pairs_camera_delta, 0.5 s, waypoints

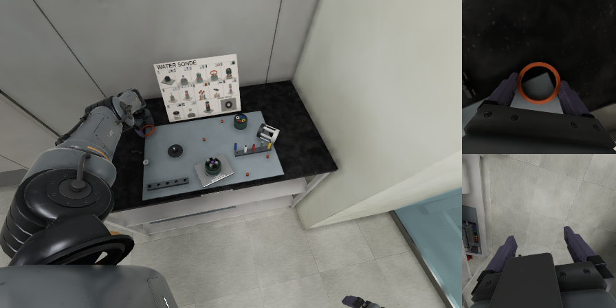R 414 521 603, 0 51 86, 58 70 -41, 94. L -461 -136 1034, -8 48 88, 40 -79 47, 78. Base. Head 55 59. Camera 1621, 0 -51 -86

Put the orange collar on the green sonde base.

L: position x=+2 y=-10 z=-18 rotation rx=+0.4 ry=+0.6 rz=+1.1 grip=-10 | base forward=+0 left=+0 turn_left=+0.0
